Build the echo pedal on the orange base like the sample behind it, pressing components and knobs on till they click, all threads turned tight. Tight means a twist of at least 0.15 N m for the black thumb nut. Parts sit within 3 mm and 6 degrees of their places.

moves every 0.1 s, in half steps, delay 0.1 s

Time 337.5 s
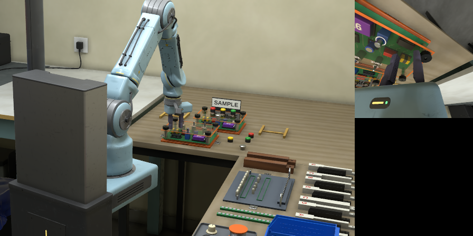C517 R504683803501600501410501456032e488566756

R460500487
R460500511
R466500522
R484502519
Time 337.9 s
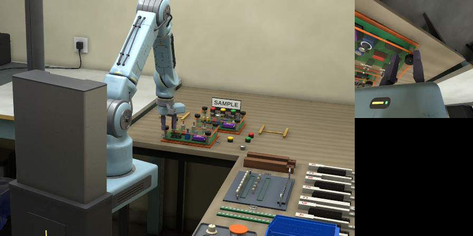C517 R495683801501600501410501456032e484564755

hold
R503502500
hold
hold
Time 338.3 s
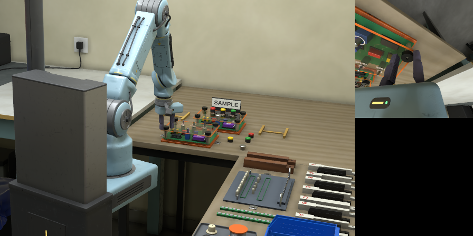C517 R495684802500600501410501456032e483565757

hold
R500500500500500500468
hold
hold
hold
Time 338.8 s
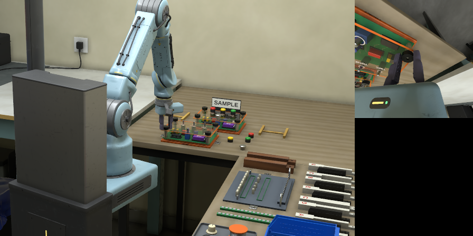C517 R495684802500600501410501456024e483565757

hold
hold
R498500501500524500500
R498500507500566500500
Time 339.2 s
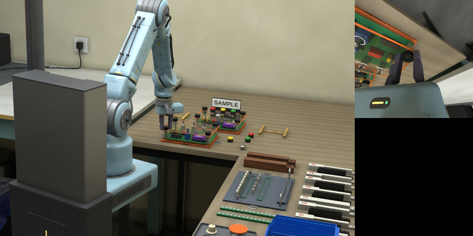C517 R495684802500600501410501456023e483565757

R499500508500594500500
R501500510500600500500
R504498510500600500500
R505498509500602500500
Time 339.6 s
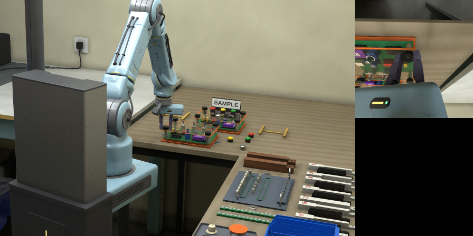C517 R494684804500600501401500516023e477565760

R507498508500602500500
R509498508500604500500
R510498505500602500500
R511498504500602500500
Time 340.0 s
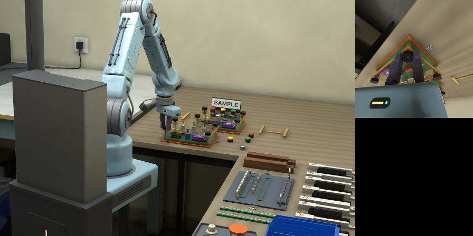C517 R495684806500600501440499580023e469567764

R511498501500604500500
R511498501500604500500
R507498499500582500500
R504498499500542500500
